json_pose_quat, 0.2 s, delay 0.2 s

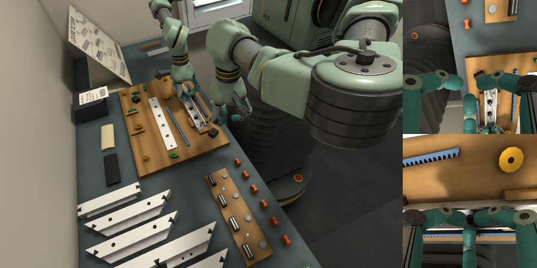R 399 -102 803, 5 9 -99, -58 -80 -10, 12, tips 0 -14 132, 13 7 133, -12 6 132. L 349 169 905, 0 0 -100, 91 42 0, 21, tips 0 18 132, 16 -9 132, -16 -9 133. Base. Camera 550 561 1368, -18 -62 -77, -92 38 -8
{"right": {"position": [0.399, -0.102, 0.803], "rotation": [0.052, -0.950, 0.308, -0.009], "gripper": 0.012, "thumb": [0.000, -0.014, 0.132], "index": [0.013, 0.007, 0.133], "middle": [-0.012, 0.006, 0.132]}, "left": {"position": [0.349, 0.169, 0.905], "rotation": [0.000, -0.539, -0.842, -0.001], "gripper": 0.021, "thumb": [0.000, 0.018, 0.132], "index": [0.016, -0.009, 0.132], "middle": [-0.016, -0.009, 0.133]}, "base": [0.000, 0.000, 0.000]}

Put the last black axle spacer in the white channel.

{"right": {"gripper": 0.020, "thumb": [0.000, -0.018, 0.132], "index": [0.016, 0.009, 0.133], "middle": [-0.016, 0.009, 0.132]}}
